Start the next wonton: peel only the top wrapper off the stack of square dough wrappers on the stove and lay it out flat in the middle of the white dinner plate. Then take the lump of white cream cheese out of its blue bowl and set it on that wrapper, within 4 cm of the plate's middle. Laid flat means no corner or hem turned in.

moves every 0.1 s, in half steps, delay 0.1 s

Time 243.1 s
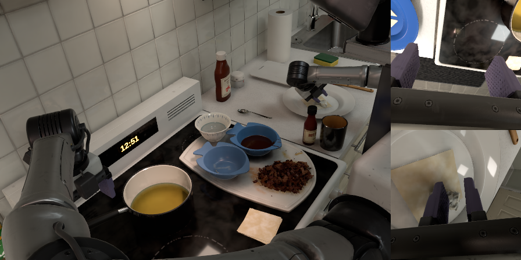C535 R605682546560573532574434514025e649639492 L437624366500600500561500579094e467574290

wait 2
R500488500
R500478500
R501482503
R500494500
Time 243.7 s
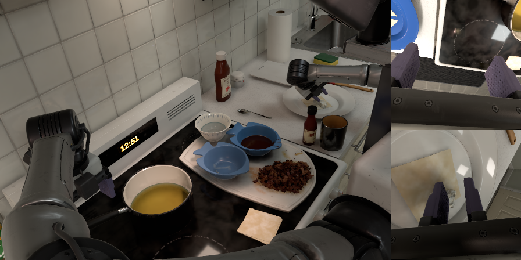C535 R605679546560573532574434513025e649638492 L437624366500600500561500579094e467574290

R500500500
hold
hold
hold
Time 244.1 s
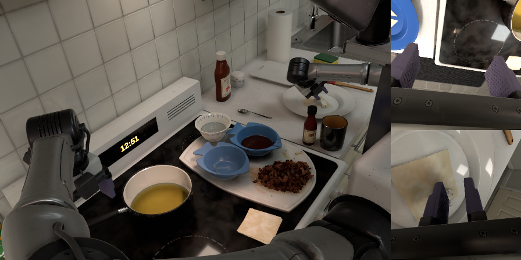C535 R605679546560573532574434513025e649638492 L437624366500600500561500579094e467574290

R500494500497498508500e508482503
R502486501496498517500
R503480502493496524500e529470500
R503482502490496529500e538478494
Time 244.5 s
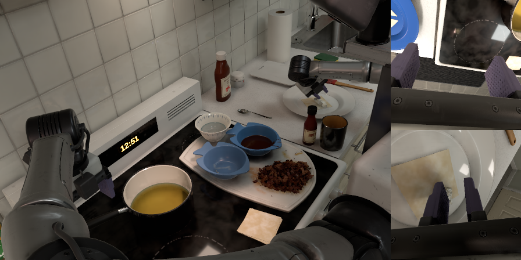C535 R605677547554578531578440515025e652634492 L437624366500600500561500579094e467574290

R503480502489494531500
R502482501490494529500
R502488501494496520500
R500496500
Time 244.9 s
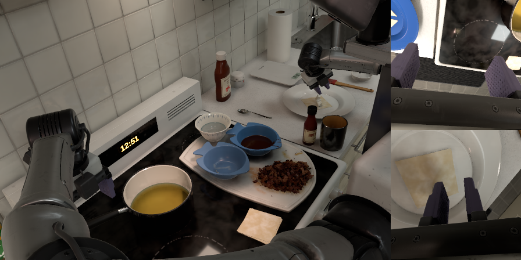C535 R606673547535590527588459523025e659632491 L437624366500600500561500579094e467574290

hold
hold
hold
hold
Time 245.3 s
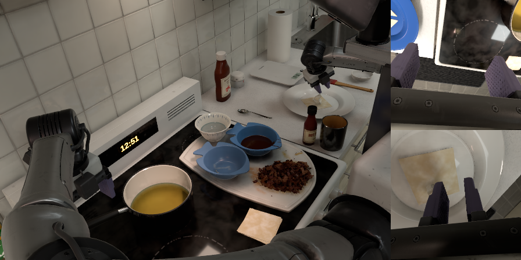C535 R606673547534590527589460523025e659632491 L437624366500600500561500579094e467574290

hold
hold
hold
hold
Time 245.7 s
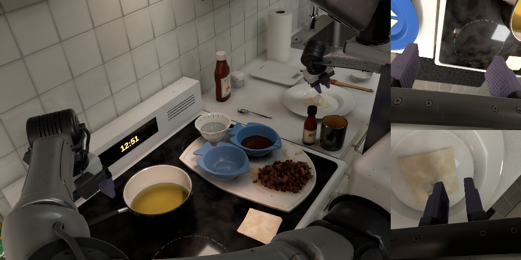C535 R606673547534590527589460523025e659632491 L437624366500600500561500579094e467574290

hold
hold
hold
hold
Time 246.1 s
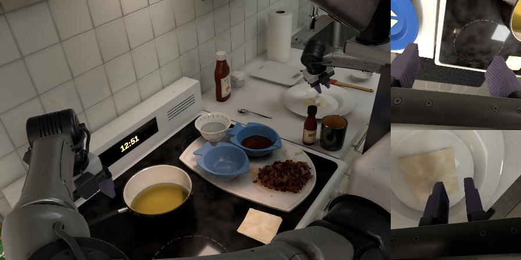C535 R606673547534590527589460523025e659632491 L437624366500600500561500579094e467574290

hold
hold
hold
hold
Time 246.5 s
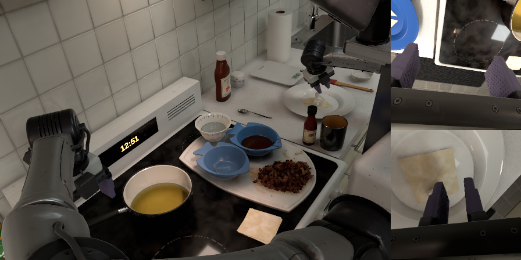C535 R606673547534590527589460523025e659632491 L437624366500600500561500579094e467574290

hold
hold
hold
hold
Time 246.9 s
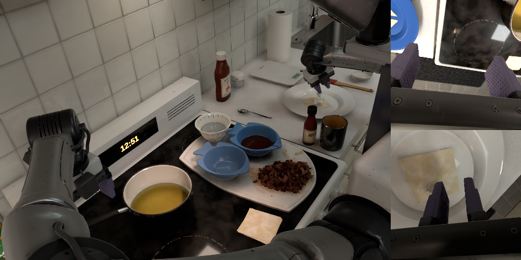C535 R606673547534590527589460523025e659632491 L437624366500600500561500579094e467574290

hold
hold
hold
hold
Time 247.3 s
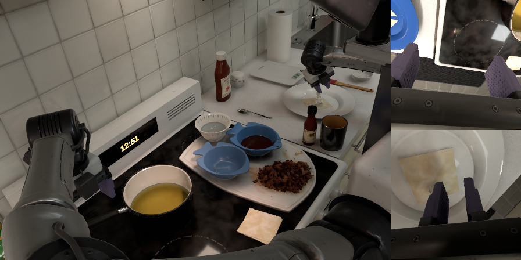C535 R606673547534590527589460523025e659632491 L437624366500600500561500579094e467574290

hold
hold
hold
hold
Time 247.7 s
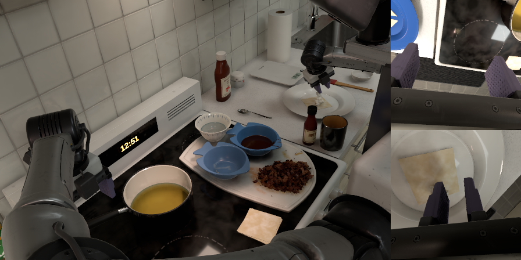C535 R606673547534590527589460523025e659632491 L437624366500600500561500579094e467574290

hold
hold
hold
hold
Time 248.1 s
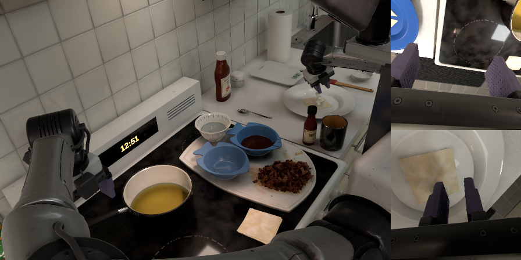C535 R606673547534590527589460523025e659632491 L437624366500600500561500579094e467574290

hold
hold
hold
hold
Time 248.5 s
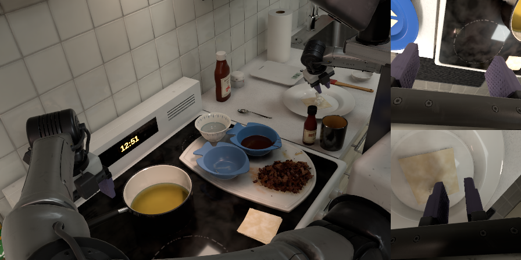C535 R606673547534590527589460523025e659632491 L437624366500600500561500579094e467574290

hold
hold
hold
hold
